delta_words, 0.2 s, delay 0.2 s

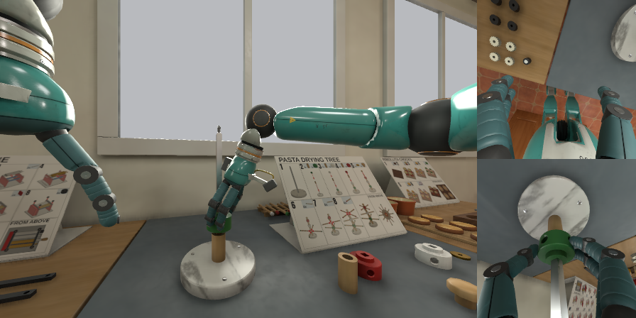R -37 135 368, -37 92 10, -33 -3 -94, 47, tips 0 -35 145, 12 27 146, -12 33 147. L -212 62 144, 1 100 0, 86 0 51, 126, tips 0 75 145, 12 -74 147, -12 -74 147. Base. Head -31 0. Camera 254, 0 0 100, 100 0 0

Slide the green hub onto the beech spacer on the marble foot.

R right 2 down 12 near 1 ccw 1 close 15t500517496i500493498m500482495 L right 0 B500500500
